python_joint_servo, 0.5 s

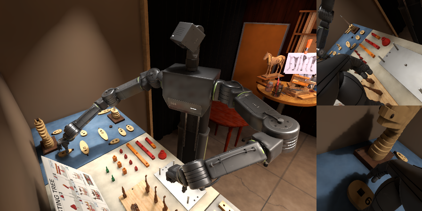R joints 44 57 -60 50 36 -57 106, 517 -634 30, 22 -1 -98, -4 -100 0, 65, tips 12 0 104, 20 78 105, 6 78 106, -8 34 56, -18 33 50. L joints 94 42 -106 89 131 -69 -85, 476 128 202, -1 0 -100, 50 87 0, 55, tips 13 -5 104, 20 -73 105, 5 -73 105, -8 -34 55, -18 -33 50. Torso joints 830. Base. Camera 854 269 789, -74 -44 -51, -50 86 -2
right.servo_j([0.772, 1.001, -1.042, 0.880, 0.623, -1.002, 1.852])
right.gripper.move(0.065)
right.move_thumb(0.012, 0.000, 0.104)
right.move_index(0.020, 0.078, 0.105)
right.move_middle(0.006, 0.078, 0.106)
right.move_ring(-0.008, 0.034, 0.056)
right.move_little(-0.018, 0.033, 0.050)
left.servo_j([1.633, 0.726, -1.849, 1.558, 2.284, -1.210, -1.477])
left.gripper.move(0.055)
left.move_thumb(0.013, -0.005, 0.104)
left.move_index(0.020, -0.073, 0.105)
left.move_middle(0.005, -0.073, 0.105)
left.move_ring(-0.008, -0.034, 0.055)
left.move_little(-0.018, -0.033, 0.050)
torso.move(0.830)
base.move(0.000, 0.000, 0.000)

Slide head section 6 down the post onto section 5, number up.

right.servo_j([0.758, 0.960, -1.053, 0.824, 0.573, -0.970, 1.895])
right.gripper.move(0.031)
right.move_thumb(0.012, 0.019, 0.104)
right.move_index(0.020, 0.059, 0.105)
right.move_middle(0.006, 0.061, 0.105)
right.move_little(-0.017, 0.033, 0.050)
left.gripper.move(0.056)
left.move_index(0.020, -0.072, 0.105)
